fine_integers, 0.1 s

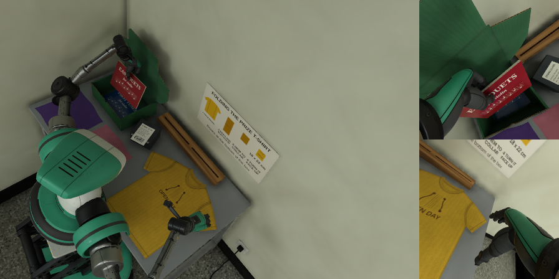R 423 -301 164, 0 0 -100, 100 8 0, 96, tips 15 -12 123, 21 106 124, 4 106 125, -13 107 122, -28 104 102. L 489 478 248, -32 -7 -94, -94 -13 33, 0, tips 15 -39 124, 20 -55 126, 4 -54 125, -12 -53 121, -27 -52 109. Base. Camera 14 -598 1534, 42 38 -82, 84 -51 19
42335,-30102,16413,21253,23125,4,9600,1498,-1205,12306,2108,10565,12424,397,10633,12532,-1252,10669,12162,-2812,10437,10222,48911,47790,24771,21602,-18704,-2862,49,1515,-3928,12379,2024,-5541,12555,352,-5414,12468,-1248,-5294,12092,-2739,-5174,10874,0,0,0

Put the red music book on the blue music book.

42333,-30125,16407,21253,23126,1,9600,1492,-1200,12307,2112,10562,12425,393,10631,12533,-1256,10666,12164,-2814,10435,10224,48328,50388,24570,21279,-18545,-3267,0,1504,-5829,11582,1967,-4311,12043,399,-4945,12246,-1232,-5180,12044,-2784,-5194,10924,0,0,0
